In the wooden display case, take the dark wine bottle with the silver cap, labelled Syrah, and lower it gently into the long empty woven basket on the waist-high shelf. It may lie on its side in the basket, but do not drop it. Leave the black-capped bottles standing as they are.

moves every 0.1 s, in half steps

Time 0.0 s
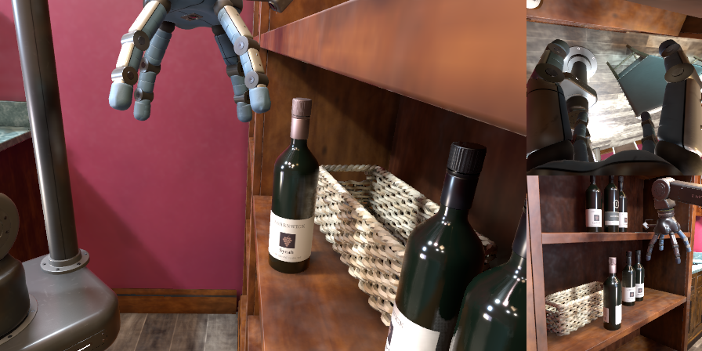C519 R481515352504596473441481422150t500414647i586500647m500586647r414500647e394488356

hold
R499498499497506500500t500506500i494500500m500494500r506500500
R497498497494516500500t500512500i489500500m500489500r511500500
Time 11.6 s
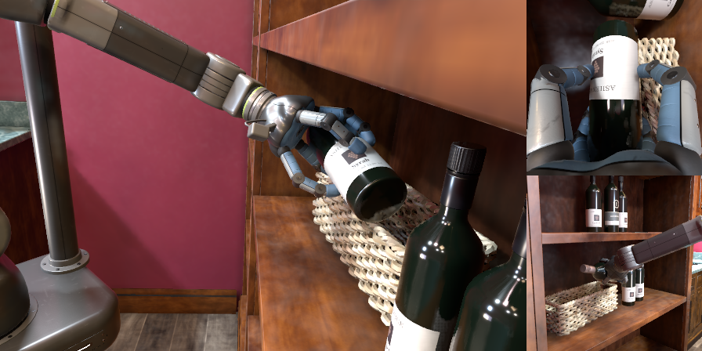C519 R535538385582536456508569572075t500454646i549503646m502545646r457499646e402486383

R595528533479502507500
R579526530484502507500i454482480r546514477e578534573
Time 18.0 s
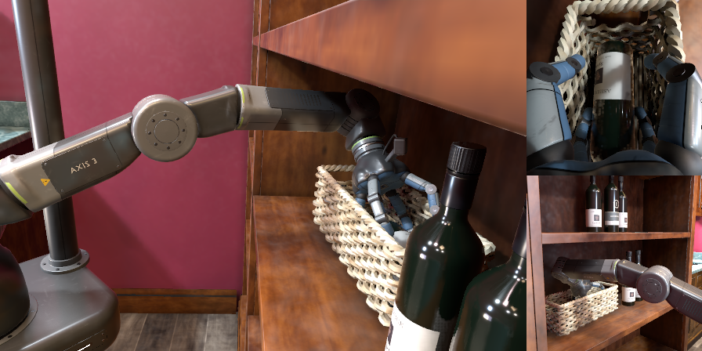C519 R560569392524566429427560531113t500437647i564501647m500565647r433502646e459531405

R492446500501498463500m500499500r502498500
R489456500502498456500r501498500
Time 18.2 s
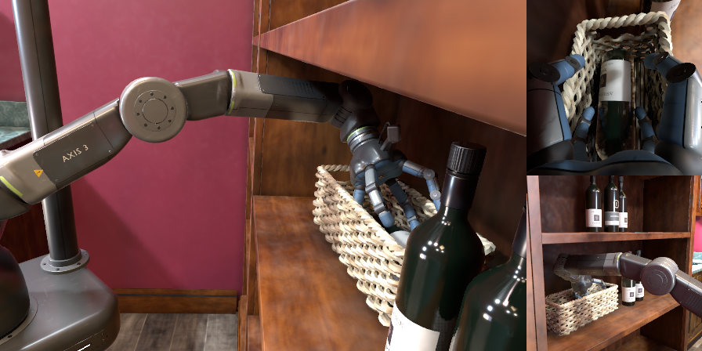C519 R559564392531563429432567530112t500436647i564500647m500565647r435501647e454524405

R487466498504496452500m500499500r500498500
R489470500505496451500r500498500
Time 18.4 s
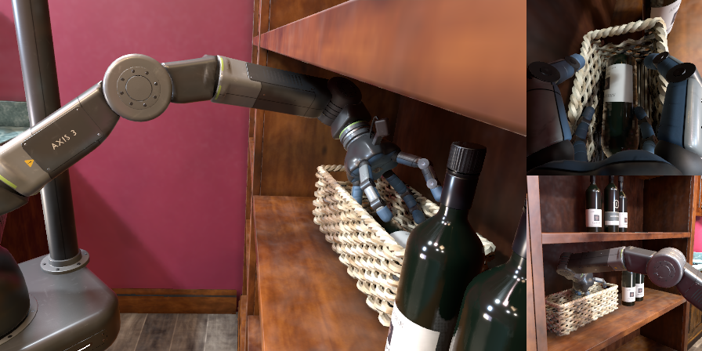C519 R559561392539559429441575530112t500436647i564500647m500564647r436500647e448516405

R490472501507494449500r500499500
R494470500508494451500
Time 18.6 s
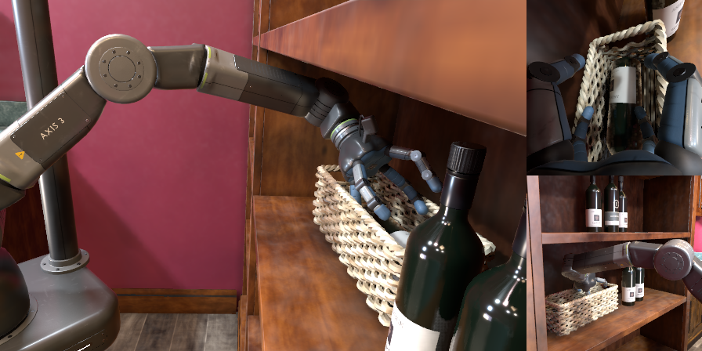C519 R558558392548554431452582531112t500436647i564500647m501564647r436499647e443511405

R496466501510494449500r500501500
R496458501511494451500
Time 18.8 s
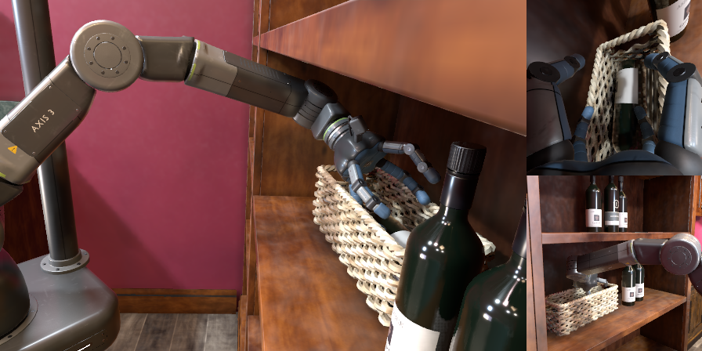C519 R558556392556548433464587532112t500436647i564500647m500564647r436499647e438507405

R494450503512494449500
R486444500515494452500
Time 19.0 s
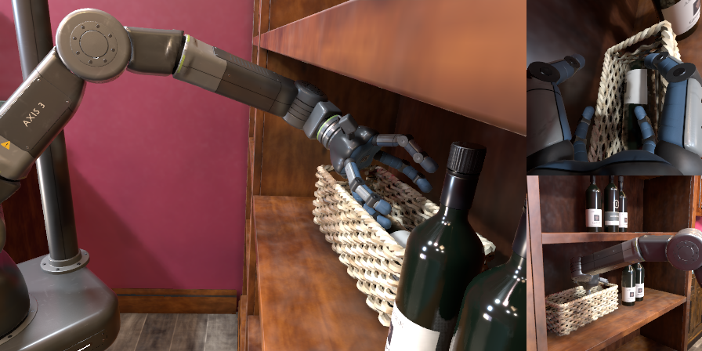C519 R558552392564542435476591534112t500436647i564500647m500564647r436500647e434503405

R470438498518492452500
R439436494522492457500
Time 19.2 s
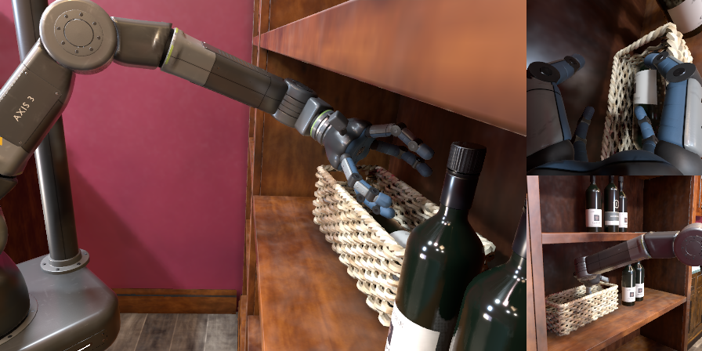C519 R557547392570536438487592538112t500436647i564500647m500564647r436500647e429500403

R410438492523492464500
R383446487523494472500
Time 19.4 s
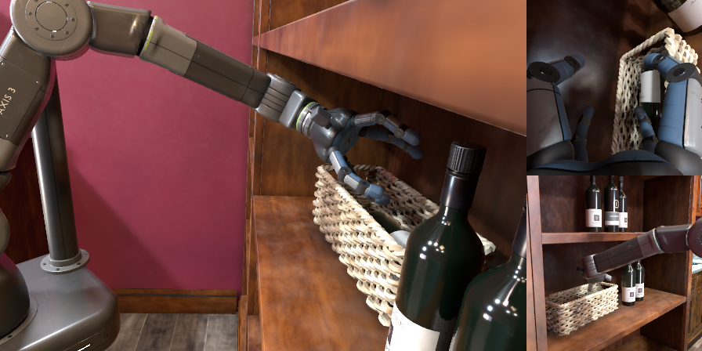C519 R553543392574532441494590542112t500436647i564500647m500564647r436500647e421494400

R367460486522496482500
R363472484520498489500
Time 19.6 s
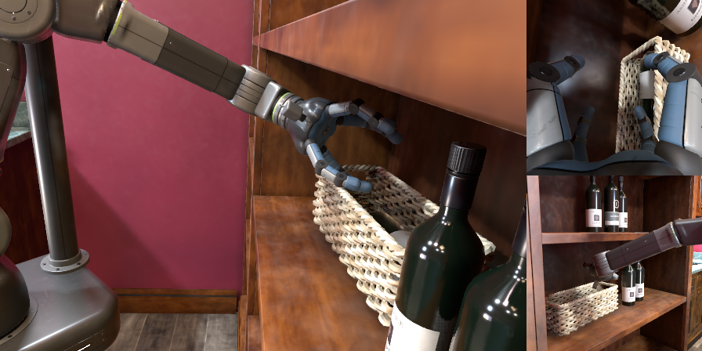C519 R541537391578530445501587549112t500436647i564500647m500564647r436500647e411489393

R366482487517498495500
R376490489514498500500
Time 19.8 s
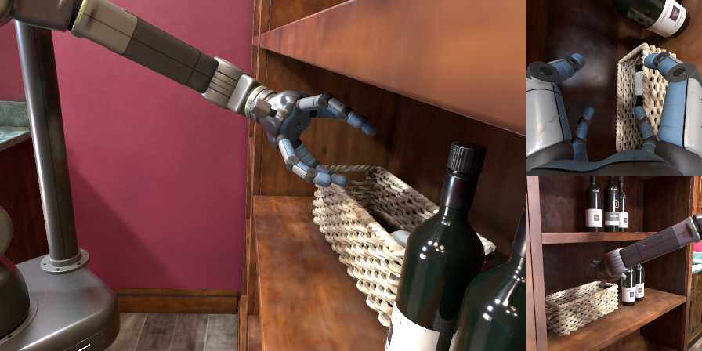C519 R530536390579531448503584554112t500436647i564500647m500564647r436500647e402486385

R388496490511500503500
R407500492
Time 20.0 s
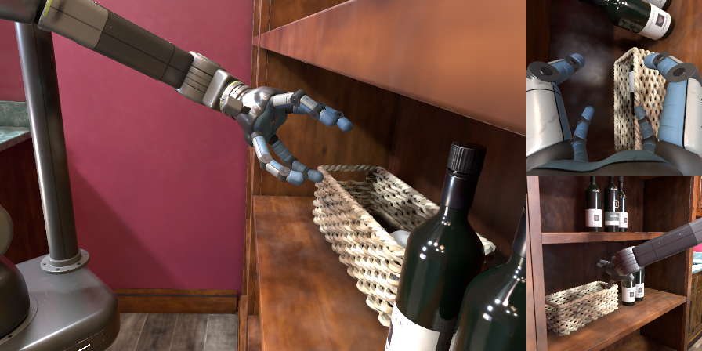C519 R520535389580533449502582557112t500436647i564500647m500564647r436500647e395485377

R425504497506502503500
R451504497
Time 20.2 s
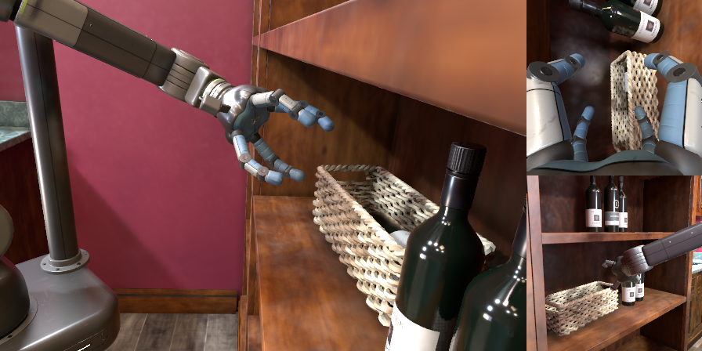C519 R514535389579534450502581558112t500436647i564500647m500564647r436500647e391485373

hold
R490500498501500501500
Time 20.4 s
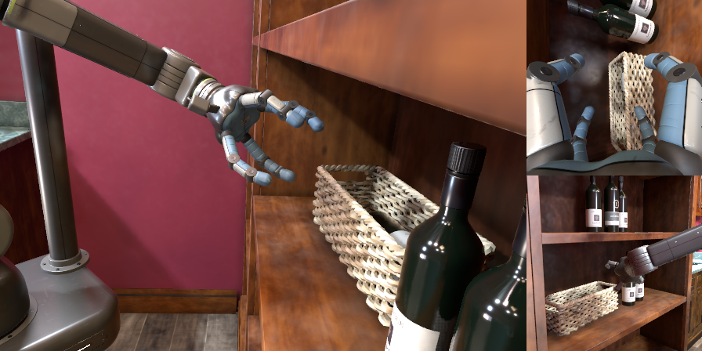C519 R511536389579535450502581559112t500436647i564500647m500564647r436500647e389485371

hold
R500500500
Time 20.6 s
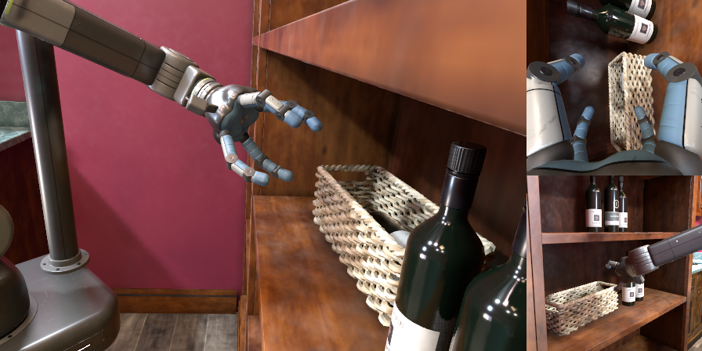C519 R510536389579535450502581559112t500436647i564500647m500564647r436500647e389485371

hold
hold
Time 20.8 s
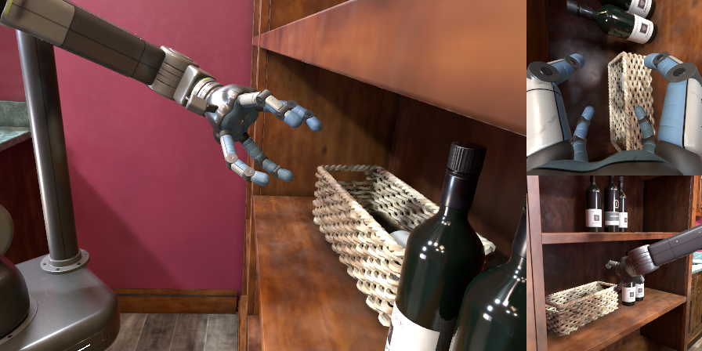C519 R510536389579535450501581559112t500436647i564500647m500564647r436500647e389485371

hold
hold
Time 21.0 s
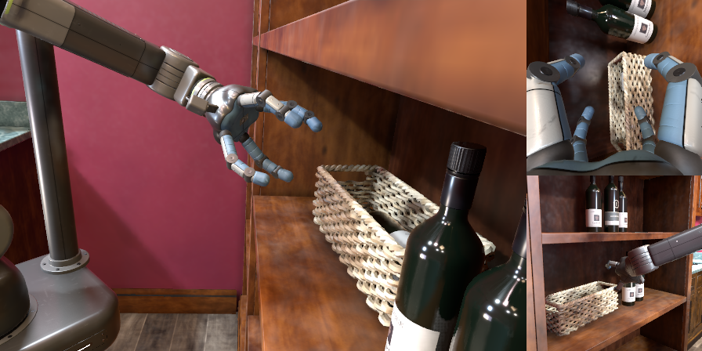C519 R510536389579535450501581559112t500436647i564500647m500564647r436500647e389485371

hold
hold
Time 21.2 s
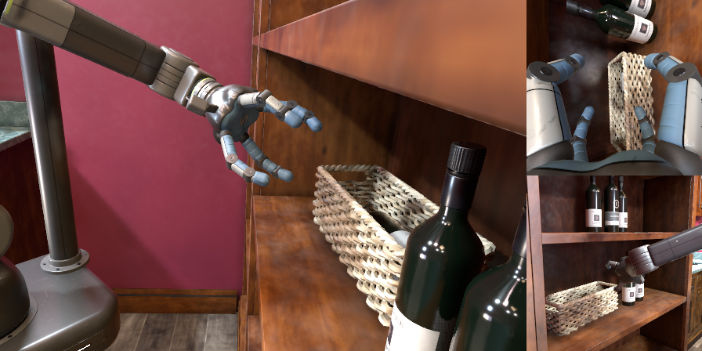C519 R510536389579535450501581559112t500436647i564500647m500564647r436500647e389485371

hold
hold
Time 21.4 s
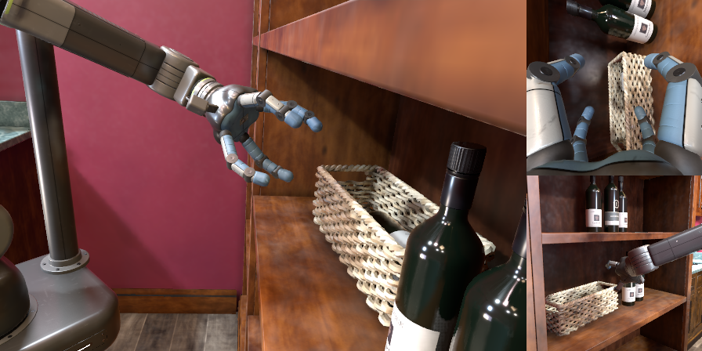C519 R510536389579535450501581559112t500436647i564500647m500564647r436500647e389485371

done
